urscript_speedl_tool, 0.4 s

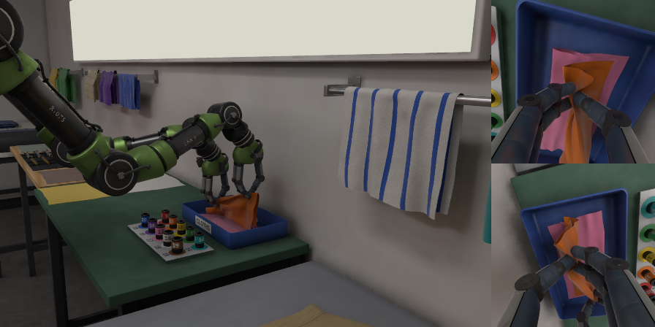R 10 357 1259, 2 100 1, -90 2 -45, 0, tips 0 -5 146, 12 5 147, -12 5 147. L -90 418 1369, 1 100 1, 77 -1 63, 0, tips 0 6 146, 12 -5 147, -12 -6 148. Base. Camera 487, 0 21 98, 100 0 0

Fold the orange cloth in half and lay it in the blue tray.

speedl(in_tool([-0.003, -0.009, -0.029, 0.03, 0.00, 0.00]), a=5) # right
rq_move(254) # right
set_thumb([0.000, 0.000, 0.000]) # right
set_index([0.000, 0.000, 0.000]) # right
set_middle([0.000, 0.000, 0.000]) # right
speedl(in_tool([0.008, 0.025, -0.062, -0.03, 0.02, 0.07]), a=5) # left
rq_move(255) # left
set_thumb([0.000, 0.000, 0.000]) # left
set_index([0.000, 0.000, 0.000]) # left
set_middle([0.000, 0.000, 0.000]) # left
set_base([0.000, 0.000, 0.000])
